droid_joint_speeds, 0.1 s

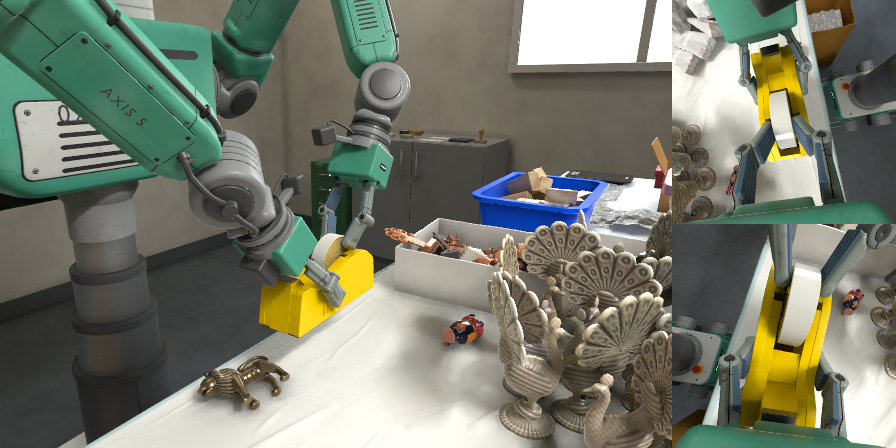R joints 118 12 43 111 -31 -8 132, 425 31 104, 0 63 -78, 100 0 0, 62. L joints 144 -2 14 119 52 -30 55, 425 93 158, -1 -50 -87, -100 1 0, 21. Torso joints 256. Camera 768 -427 363, -53 80 -28, 83 55 0

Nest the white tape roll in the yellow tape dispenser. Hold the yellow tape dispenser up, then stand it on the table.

[0.00, 0.00, 0.00, 0.00, 0.00, 0.00, 0.00, 0.55, 0.00, 0.00, 0.00, 0.00, 0.00, 0.00, 0.00, 0.84, 0.000]
